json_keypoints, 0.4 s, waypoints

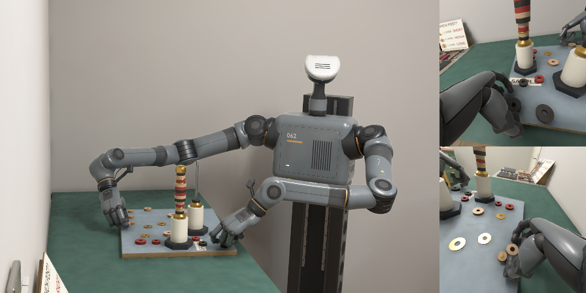R 581 -482 19, -24 36 -90, 90 43 -7, 17, tips 17 23 108, 26 70 109, 6 44 74, -13 40 66. L 591 -116 30, -25 -35 -90, -89 45 7, 28, tips 17 -16 108, 27 -77 109, 6 -44 75, -13 -40 67. Camera 2174 550 648, -90 -40 -18, -41 91 4
{"right": {"points": [610.3, -524.3, 127.5, 564.7, -489.6, 20.4, 598.2, -473.6, 17.8], "thumb": [17.4, 22.9, 107.8], "index": [26.0, 69.6, 108.9], "middle": [5.6, 43.5, 74.4], "ring": [-13.1, 40.3, 66.5]}, "left": {"points": [620.3, -73.9, 138.7, 569.5, -105.0, 31.8, 611.9, -126.5, 28.6], "thumb": [17.2, -16.1, 107.9], "index": [26.7, -76.6, 109.0], "middle": [5.6, -43.8, 75.1], "ring": [-13.1, -40.2, 66.6]}}

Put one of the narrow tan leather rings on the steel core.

{"right": {"points": [610.4, -524.5, 123.2, 567.6, -488.5, 15.9, 595.6, -475.1, 13.8], "thumb": [17.8, 26.2, 107.7], "index": [25.8, 62.2, 108.9], "middle": [5.6, 43.5, 74.5], "ring": [-13.2, 40.3, 66.6]}, "left": {"points": [620.5, -73.9, 138.5, 569.7, -105.0, 31.7, 612.1, -126.5, 28.4], "thumb": [17.4, -15.4, 108.0], "index": [26.3, -76.4, 108.9], "middle": [5.6, -43.9, 75.4], "ring": [-13.1, -40.2, 66.7]}}
